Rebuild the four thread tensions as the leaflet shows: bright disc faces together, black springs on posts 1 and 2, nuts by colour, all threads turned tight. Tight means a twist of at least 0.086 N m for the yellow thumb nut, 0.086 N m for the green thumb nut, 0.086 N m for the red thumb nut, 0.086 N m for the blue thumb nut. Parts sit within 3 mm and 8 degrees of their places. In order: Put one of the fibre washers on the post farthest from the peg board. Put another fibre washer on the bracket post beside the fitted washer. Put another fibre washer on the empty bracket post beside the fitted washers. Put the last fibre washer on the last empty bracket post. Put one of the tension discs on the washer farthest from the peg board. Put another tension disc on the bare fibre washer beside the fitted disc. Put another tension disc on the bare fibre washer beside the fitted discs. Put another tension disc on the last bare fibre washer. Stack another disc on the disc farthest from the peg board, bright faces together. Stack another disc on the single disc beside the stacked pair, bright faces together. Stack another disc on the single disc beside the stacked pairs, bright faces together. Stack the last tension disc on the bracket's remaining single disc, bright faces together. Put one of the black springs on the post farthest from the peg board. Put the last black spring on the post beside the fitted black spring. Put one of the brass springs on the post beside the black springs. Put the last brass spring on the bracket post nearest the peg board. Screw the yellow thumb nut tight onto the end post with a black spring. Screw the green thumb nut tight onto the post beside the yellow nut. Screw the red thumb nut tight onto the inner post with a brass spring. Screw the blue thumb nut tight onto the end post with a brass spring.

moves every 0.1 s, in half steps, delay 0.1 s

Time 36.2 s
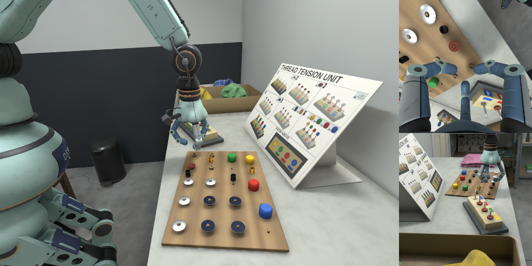C525 R491573375500600501465499594034t500475632i522512632m478512632e440439377

R492532457498486499500
R497526482498490499500
R500516493
R501506498499498502500
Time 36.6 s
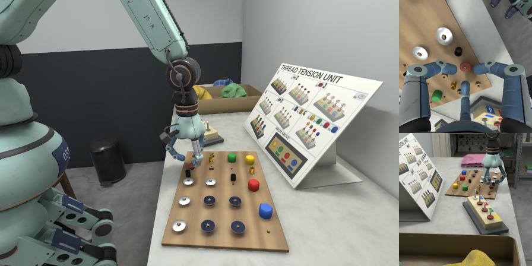C525 R490578369500600501457500590034t500475632i522512632m478512632e442442374

hold
hold
R499502502
hold
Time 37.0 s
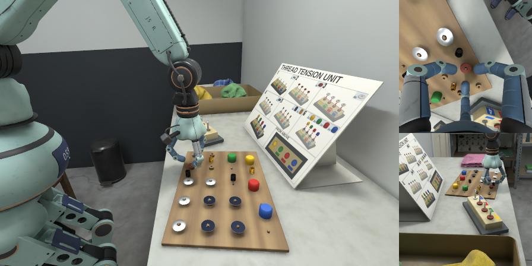C525 R490579368500600500457500590034t500475632i522512632m478512632e443443374

R500500500
hold
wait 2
R500508500
R500516500
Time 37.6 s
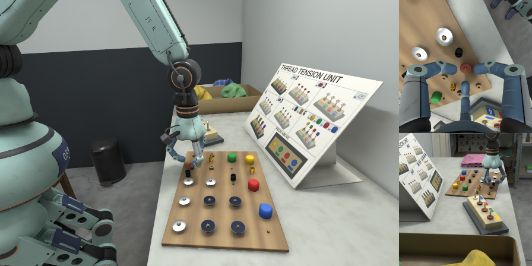C525 R490579369500600500457500590034t500475632i522512632m478512632e443443374

R499522502
R499522502
R500518500
hold
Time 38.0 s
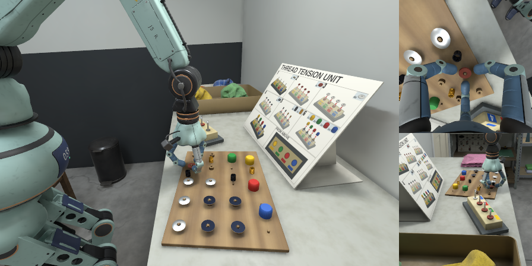C525 R490584369499600500457500590034t500475632i522512632m478512632e445446374

R500504500
R500502500
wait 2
Rt500505500i496498500m504498500
hold
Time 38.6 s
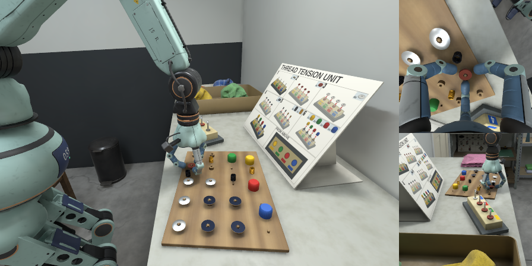C525 R490584369500600500457500590034t500475632i522512632m478512632e445447374

Ri496498500m504498500
Rt500503501i496498500m504498500
Rt500503501i496498500m504498500
Rt500503500i496498500m504498500
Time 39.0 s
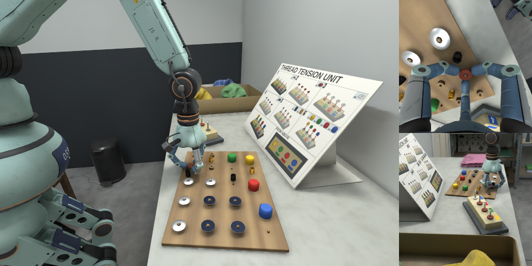C525 R490584369500600500457500590024t500480632i518510632m483510632e445447374

Rt500499499i499500499m501499499
Rt500501498i497498497m503498497
Rt500502498i496497497m504497497
Rt500503499
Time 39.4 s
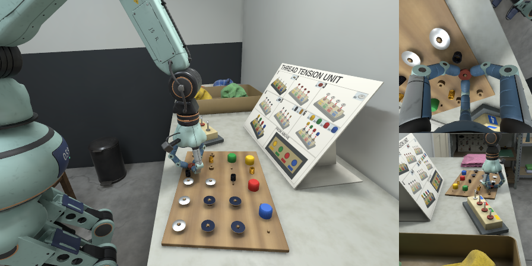C525 R490584369500600500457500590021t500480632i516509632m485509632e445447374

R500492500t500503499
R500480500
R502470508500502500500
R507462523500508500500
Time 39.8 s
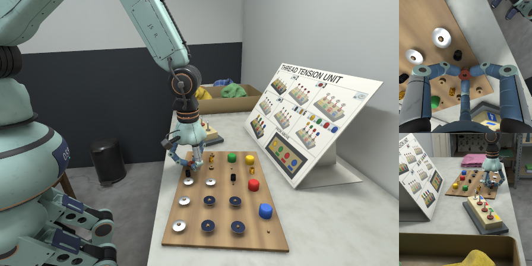C525 R490581369500600500457500590020t500481632i515508632m485508632e444446374

R515458547500516500500
R526454575500522500500
R529456596500526500500
R533456608500528500500
